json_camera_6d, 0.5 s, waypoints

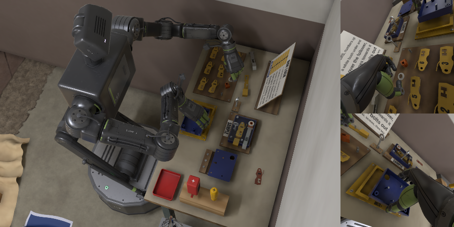R 113 20 1911, 6 48 88, 93 29 -23, 91, tips 15 -6 124, 21 100 125, 4 100 125, -12 100 122, -28 95 106. L 285 -179 2026, 8 46 88, -35 -82 46, 17, tips 17 -24 106, 17 -70 108, 6 -43 74, -10 -40 66, -22 -39 60. Base. Camera 1755, -7 -47 -88
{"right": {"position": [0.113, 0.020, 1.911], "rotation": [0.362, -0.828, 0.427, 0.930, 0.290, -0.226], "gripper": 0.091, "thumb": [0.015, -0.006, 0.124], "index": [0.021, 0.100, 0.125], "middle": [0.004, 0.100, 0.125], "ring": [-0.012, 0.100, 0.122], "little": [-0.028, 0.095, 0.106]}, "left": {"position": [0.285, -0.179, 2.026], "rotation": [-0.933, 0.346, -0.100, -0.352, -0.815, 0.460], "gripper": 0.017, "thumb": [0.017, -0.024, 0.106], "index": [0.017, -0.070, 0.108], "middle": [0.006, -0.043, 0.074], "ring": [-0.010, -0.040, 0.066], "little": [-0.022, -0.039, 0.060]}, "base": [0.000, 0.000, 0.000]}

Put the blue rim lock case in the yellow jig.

{"right": {"position": [0.126, 0.004, 1.927], "rotation": [0.359, -0.832, 0.423, 0.931, 0.285, -0.230], "gripper": 0.076, "thumb": [0.014, 0.026, 0.125], "index": [0.021, 0.082, 0.128], "middle": [0.004, 0.091, 0.125], "ring": [-0.012, 0.096, 0.123], "little": [-0.028, 0.095, 0.106]}, "left": {"position": [0.285, -0.180, 2.025], "rotation": [-0.933, 0.345, -0.101, -0.352, -0.815, 0.460], "gripper": 0.017, "thumb": [0.017, -0.025, 0.107], "index": [0.017, -0.069, 0.108], "middle": [0.006, -0.043, 0.074], "ring": [-0.010, -0.040, 0.067], "little": [-0.021, -0.039, 0.060]}, "base": [0.000, 0.000, 0.000]}
